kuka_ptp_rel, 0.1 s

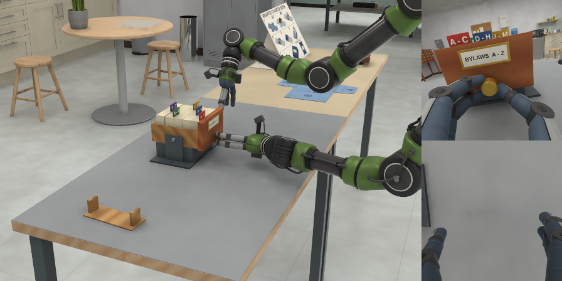R joints 31 39 68 42 -112 82, 632 -465 72, 8 -2 -100, -18 -98 0, 126, tips 0 -79 143, 12 78 145, -12 77 145. L joints -38 12 76 68 -22 7, 626 -201 72, 94 -34 0, -33 -90 -27, 14, tips 0 14 144, 12 -19 146, -12 -14 146. Torso joints 559. Base. Camera 538 1353 691, 7 -92 -37, -100 -8 0

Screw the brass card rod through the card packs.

L: PTP_REL {A1 -0.63, A2 0.20, A3 0.87, A4 -11.26, A5 -2.35, A6 5.55}
L: GRIP(0.0)
